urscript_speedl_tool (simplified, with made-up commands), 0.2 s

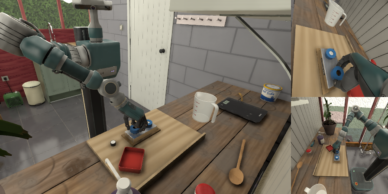R -32 439 565, -1 100 1, 100 1 -2, 37, tips 14 20 124, 24 72 125, 6 72 126, -11 43 56, -22 42 51. Base. Camera 507, 2 45 89, 100 -3 0

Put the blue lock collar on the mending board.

speedl(in_tool([-0.003, 0.007, -0.058, 0.00, 0.01, 0.16]), a=5)
rq_move(196)
set_thumb([0.000, 0.000, 0.000])
set_index([0.000, 0.000, 0.000])
set_middle([0.000, 0.000, 0.000])
set_ring([0.000, 0.000, 0.000])
set_little([0.000, 0.000, 0.000])
set_base([0.000, 0.000, 0.00])
